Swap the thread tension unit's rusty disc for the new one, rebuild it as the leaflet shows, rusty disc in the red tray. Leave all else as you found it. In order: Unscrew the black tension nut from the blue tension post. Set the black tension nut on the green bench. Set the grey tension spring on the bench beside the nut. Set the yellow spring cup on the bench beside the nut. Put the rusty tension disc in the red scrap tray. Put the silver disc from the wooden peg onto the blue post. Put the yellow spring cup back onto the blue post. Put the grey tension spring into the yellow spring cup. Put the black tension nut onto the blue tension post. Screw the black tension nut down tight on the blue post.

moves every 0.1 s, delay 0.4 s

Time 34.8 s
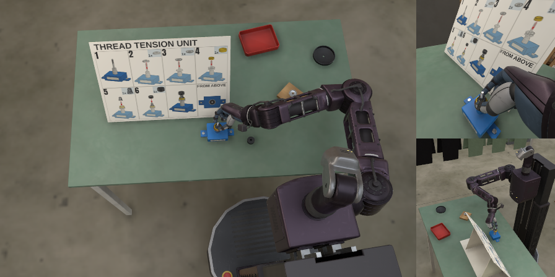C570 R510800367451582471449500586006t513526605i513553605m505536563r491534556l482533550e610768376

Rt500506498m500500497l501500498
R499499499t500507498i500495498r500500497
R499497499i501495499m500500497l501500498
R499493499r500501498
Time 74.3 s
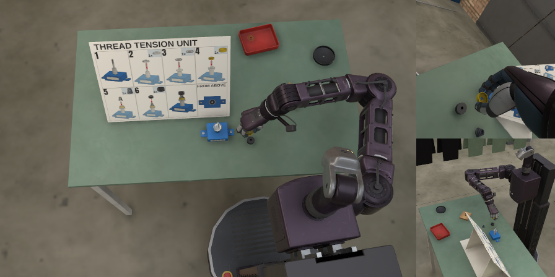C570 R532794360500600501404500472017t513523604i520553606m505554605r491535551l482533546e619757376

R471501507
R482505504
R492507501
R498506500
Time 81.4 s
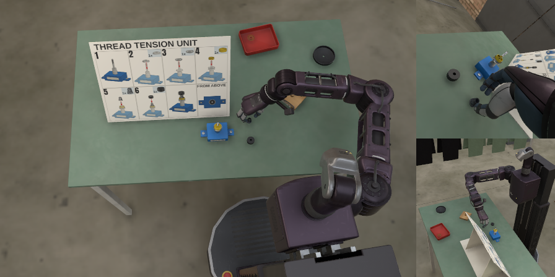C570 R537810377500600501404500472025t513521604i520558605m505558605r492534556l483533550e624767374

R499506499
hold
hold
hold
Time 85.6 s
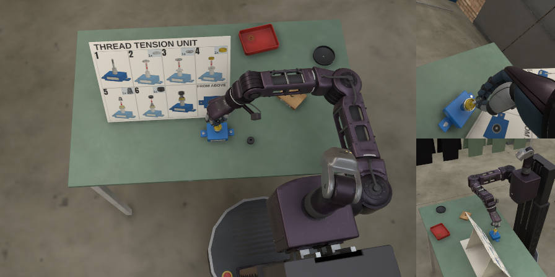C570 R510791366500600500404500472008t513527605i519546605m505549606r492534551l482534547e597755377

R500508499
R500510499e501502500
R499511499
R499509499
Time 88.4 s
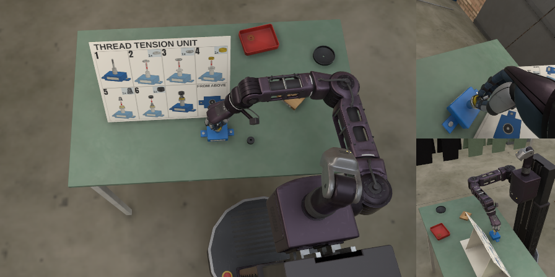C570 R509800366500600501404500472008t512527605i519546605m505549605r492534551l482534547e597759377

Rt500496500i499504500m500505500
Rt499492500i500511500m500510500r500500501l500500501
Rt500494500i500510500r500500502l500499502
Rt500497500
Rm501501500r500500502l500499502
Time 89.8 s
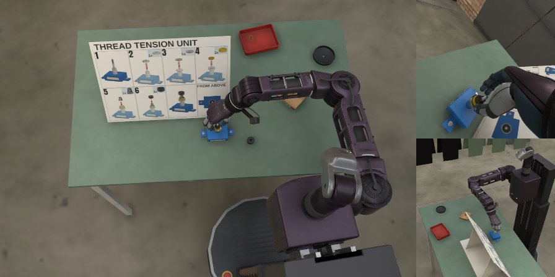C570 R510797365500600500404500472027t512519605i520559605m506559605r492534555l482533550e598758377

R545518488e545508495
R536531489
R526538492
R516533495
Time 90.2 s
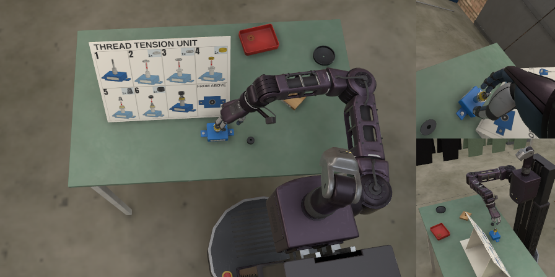C570 R525792362500600501404500473036t512515605i520564605m506564605r492534555l482533550e612755377

R508525497
R503514498
hold
hold
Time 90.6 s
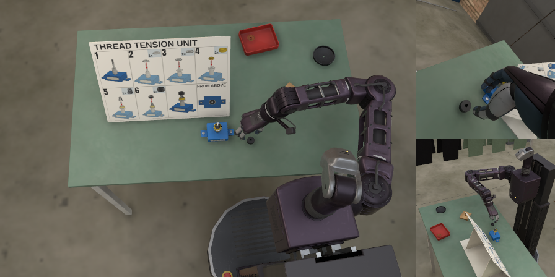C570 R537806359500600500404500473036t512515605i520564605m506564605r492534555l482533550e625763374

hold
hold
hold
R498500500
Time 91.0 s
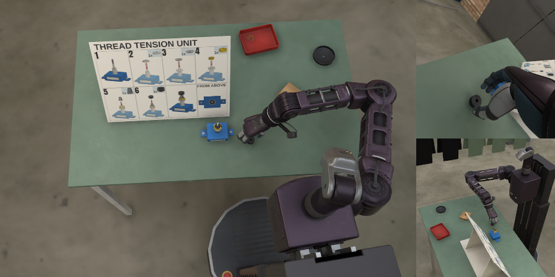C570 R538809358500600500404500472036t512515605i520564605m506564605r492534555l482533550e626765374

hold
hold
R499499499
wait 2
R499502499
R499505499
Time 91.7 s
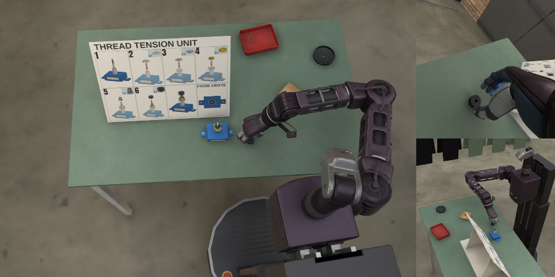C570 R538809359500600500404500472036t512515605i520564605m506564605r492534555l482533550e625765374

R499509499
R499511499
R499512499
R499511499
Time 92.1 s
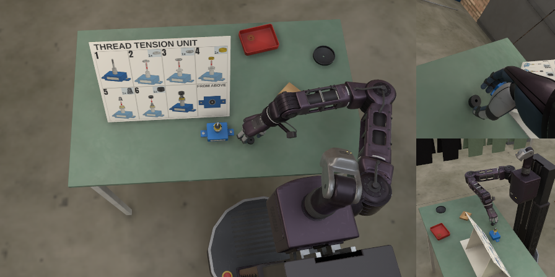C570 R538810359500600501404500472036t512515605i520564605m506564605r492534555l482533550e625766374

R499509499
R499505499
R499502500
hold
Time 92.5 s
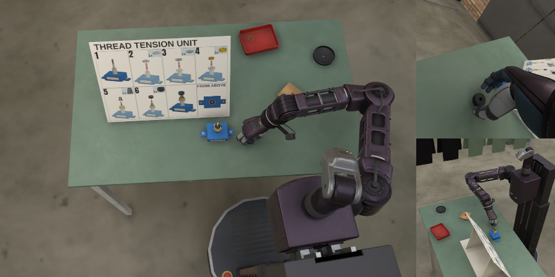C570 R538815359500600500404500472036t512515605i520564605m506564605r492534555l482533550e625769373

R499500499
hold
hold
Rt500506500i500495500m500495500
hold
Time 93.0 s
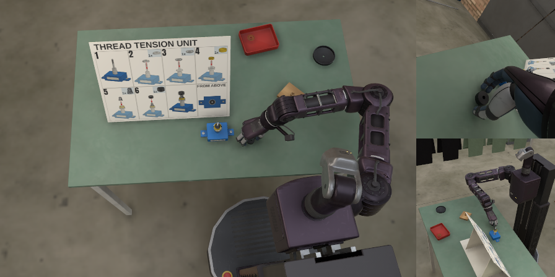C570 R538816359500600500404500472036t512515605i520564605m506564605r492534555l482533550e625770373

Rt500506500i500495500m500495500
Rt500505500i500495500m500495500
Rt500505500i500495500m500495500
Rt500505500i500495500m500495500
Rt500500499i500495500m500497500
Rt500504499i500499500m500498499
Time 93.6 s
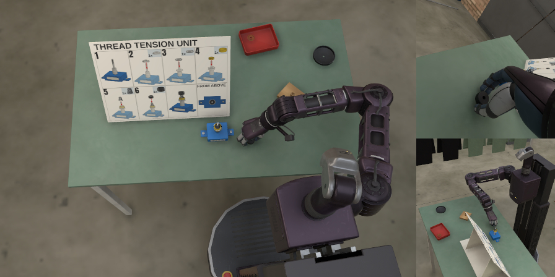C570 R538816359500600500404500472025t513521605i520558605m506559605r492534555l482533550e625770373

Rt501510497i499498499m499497498r500500499
Rt502515496i499496498m499495498r500500497l501500498
R499499499t502515496i499494498m500494498
R499497499t501513496m500493498
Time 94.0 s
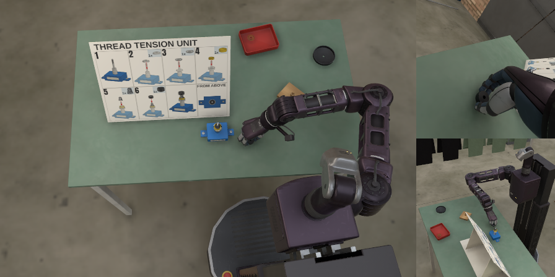C570 R538816359500600501404500472020t512522605i520554606m506555606r492534555l482533550e625770373

R499493499r500500498l501500498
R499487499r500500498
R498479500500498500500m500493497r500500498l500500498
R497470500500497500500
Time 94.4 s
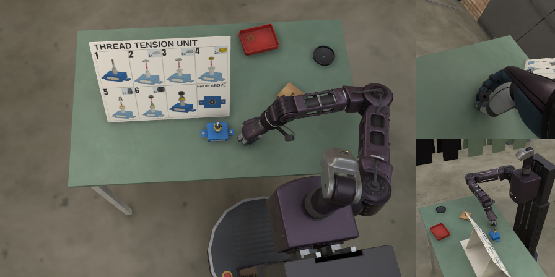C570 R538816359500600500404500472017t513525604i520555605m505556605r492534553l482533548e625769373

R491465501500495500500i499493498r499500498l500500498
R482465503500494499500
R470469506500493499500e466480508
R460475509500492500500i499494498r500501498l500501499e458483508
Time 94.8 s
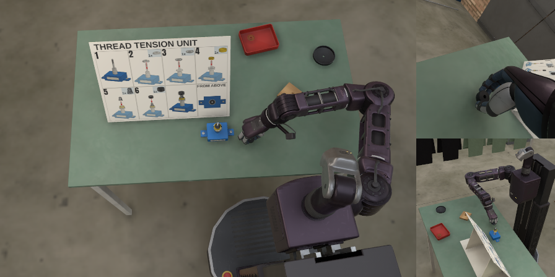C570 R538809359500600501404500471017t513525604i520554605m505556605r492534551l483533546e625765374

R456481510500492500500
R456483511500493500500
R462487509500494501500
R472496506500496501500
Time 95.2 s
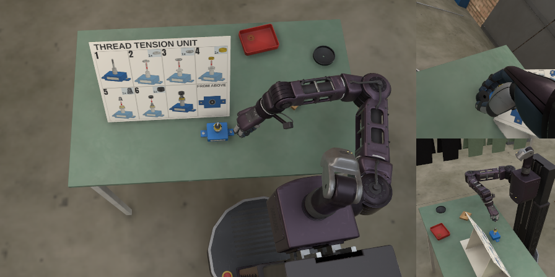C570 R529796361501600501407501462017t513525604i520554605m506555605r491534549l482533544e612757377

R484502503501498500500
R493505501
R498505499
R500503499
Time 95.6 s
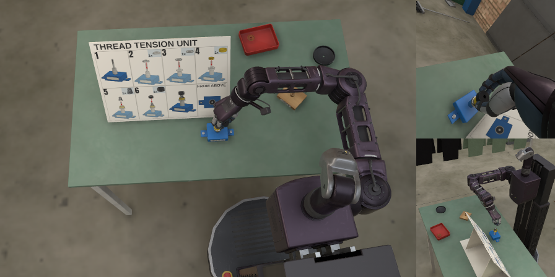C570 R514790365500600500411500454017t513525604i520554605m506555605r492535548l482534544e598755377

hold
hold
hold
hold
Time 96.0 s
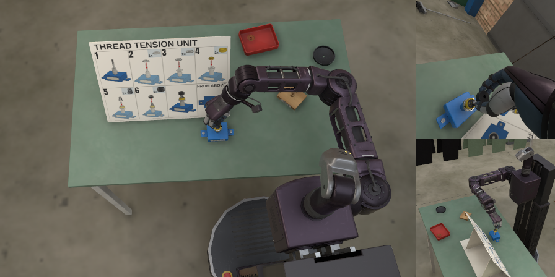C570 R509792366501600501412501452017t513525604i520554605m506555605r492535548l482534544e594756377

hold
hold
R500500499
hold
hold
R501500499
R502501500
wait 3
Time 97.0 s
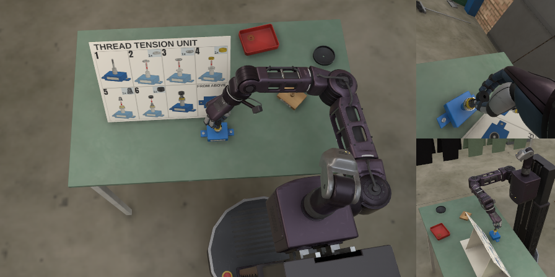C570 R510792366500600501412501453017t513525604i520554605m506555605r492535548l482534544e594756377

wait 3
R499500499
R499502499
R499503499
R500504498
R500505498
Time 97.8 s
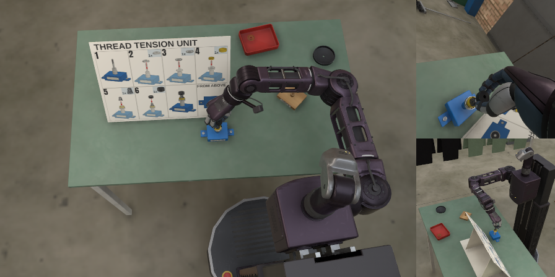C570 R510792366500600501412501453017t513525604i520554605m506555605r492535548l482534544e595756377

R500505499
R499504499
hold
hold
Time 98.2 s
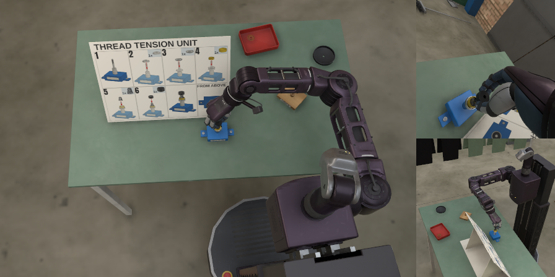C570 R510794366500600501412501453017t513525604i520554605m506555605r492535548l482534544e595757377

R500500499
hold
hold
R500500499500513500500
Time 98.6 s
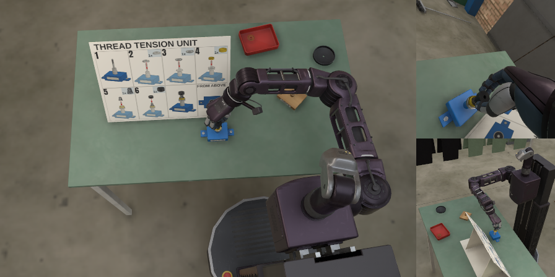C570 R510795366500600501412501453017t513525604i520554605m506555605r492535548l482534544e595758377

R500500499500527500500
R500500499501540500500
R500500499501547501500
R500500499500552501500
R499499500500552501500
R499499500500546501500e480477496
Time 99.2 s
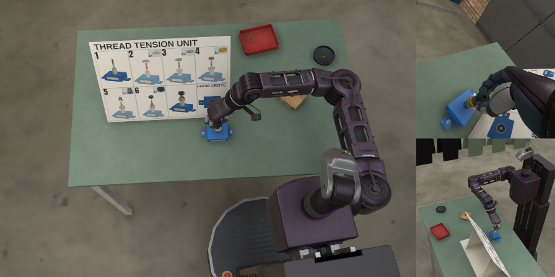C570 R510795366501600501403501476017t512525604i520554605m506556605r492535548l482534544e597756377

R499499500501536501500t501509498i499495499m499494498r500501499e480466494
R500499500500521500500t500503500i500498500m500498500r500501500
R500499500500508500500t499499500i500501500m500501500r500499500
Rt500498500i500504500m500504500r500499500
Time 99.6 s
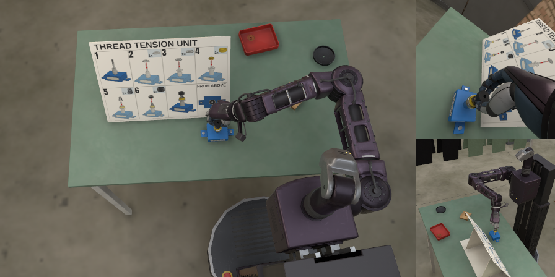C570 R510795366500600500414500551017t513525604i520554605m506556605r492535548l482534544e594747377

Rt500496500i500506500m500506500
R500500499500500500500t500491500i500509500m500508500r500500503l500500501
Ri499506500m500505500r500499503l500499504
Rt500495500m500502500r500501504
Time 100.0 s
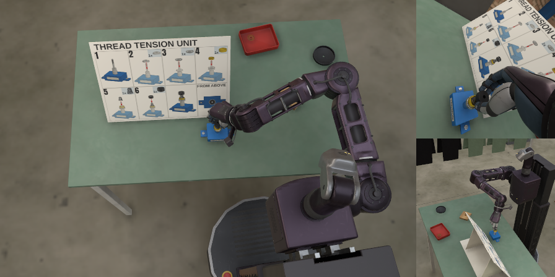C570 R510795366500600501425500566021t513523605i521556605m506557605r492535548l482534544e591742375

Rr500500505
hold
R497500499r500499503l500500501
R488500501500498500500l500500501
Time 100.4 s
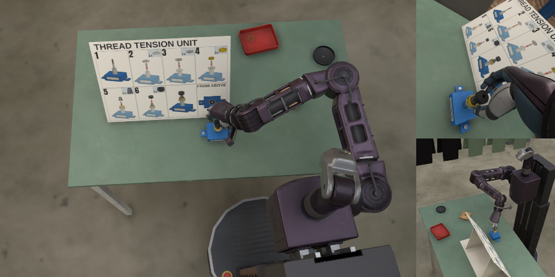C570 R510795366500600501425500566036t512515605i520564605m506564605r492534551l482533547e591742375

R479500502500496500500r500500501l500500501e486499497
R478500504500495500500l501500502
R483499505500495500500
R490500509500495500500
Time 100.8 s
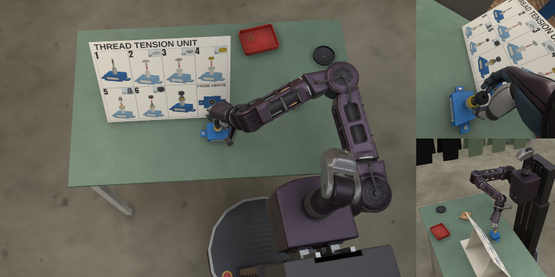C570 R508795366500600501424500565036t512515605i520564605m506564605r492534555l482533548e589742375

R495500513501495500500t498506499
R502500513501495500500t497506499
R507500512500495500500
R512501506500495500500t494500500
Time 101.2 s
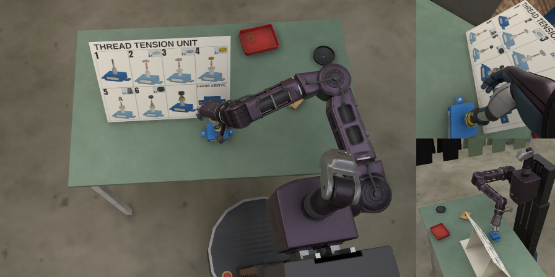C570 R501795368500600500420500560040t515511605i520564605m506564605r492534555l482533550e585742374

R515501501500495500500t494496500
R513501494500495500500t495493501
R510501488500495500500t498491501
R505501484500495500500t501490501
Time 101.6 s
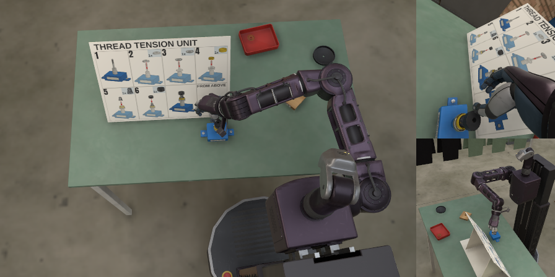C570 R503795373500600501416500554029t514522603i520564605m506564605r492534555l483533550e588743375

R499501483500495500500t504491501
R492500485500495500500t507494501
R487500489500495500500t509498501
R485500496500495500500t508503501
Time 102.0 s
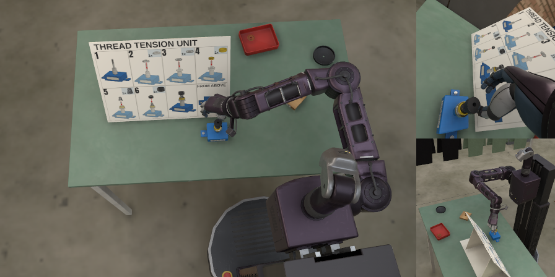C570 R507795370500600501413500549033t506518604i520564605m506564605r492534555l483533550e592743376

R486500501500495500500t506507500e491498498
R490500507500495500500t503509500
R494500511500495500500t500510500
R500500512500495500500t497509500
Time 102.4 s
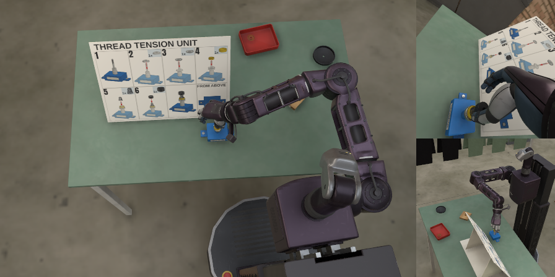C570 R503795366500600501409500541045t513506605i520564605m506564605r492534555l483533550e589744375

R506500511500495500500
R511501507500495500500t493502500
R514501502500495500500t492497500
R515501495500495499500t493493500
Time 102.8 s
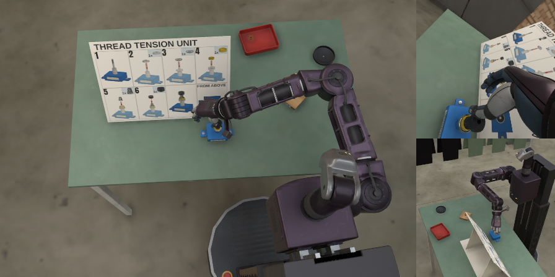C570 R500795369500600501406500535034t520517605i520564605m506564605r492534555l483533550e588744375

R513501489500495499500t496489501
R507501485500495500500t500487501
R500501482500495500500t504488501
R493500483500494500500t507491501
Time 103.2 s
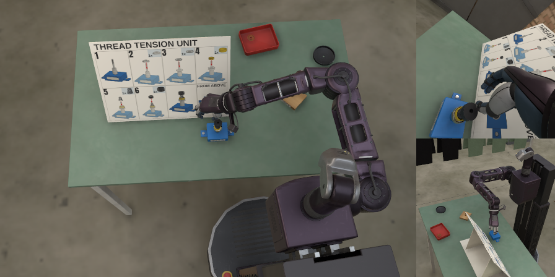C570 R504795371500600501404500528026t510525603i520564605m506564605r492534555l483533550e593744376

R488500487500495500500t510497501
R486500494500495500500t509503501
R486501500500495500500t507507500
R489500506500495500500t503510500
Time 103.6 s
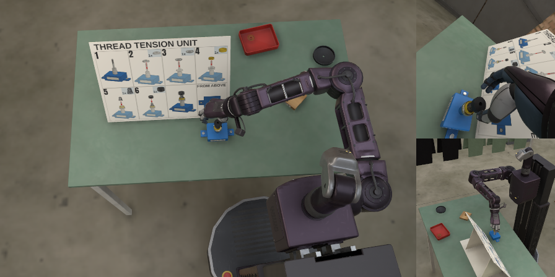C570 R505795365500600501402500521044t506507604i520564605m506564605r492534555l483533550e593744376

R493500510500495500500t500511500
R499500512500495500500t497510500
R506501512500495500500t495506500
R511501509500495500500t493502500e512499502
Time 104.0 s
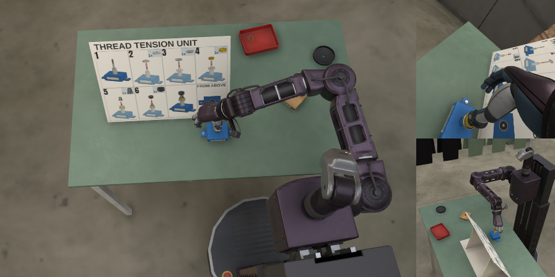C570 R501795364500600501401500515044t517507604i520564605m506564605r492534555l483533550e590745376

R515501503500495500500t492497500e513498502
R515501496500495500500t492492501e513500502
R513501490500495500500t496488501
R508501485500495499500t500485502
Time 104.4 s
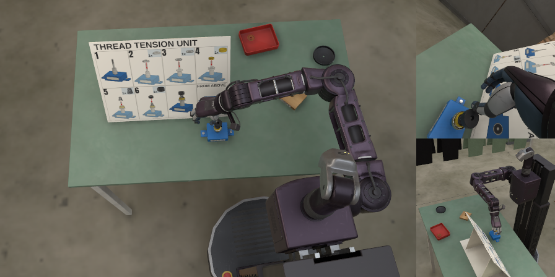C570 R501795369500600501400500507027t517524603i520564605m506564605r492534555l483533550e591746376

R503501482500495499500t505485502
R496500482500495500500t508490502
R490500485499495500500t511497501
R486500492499495500500t510503501
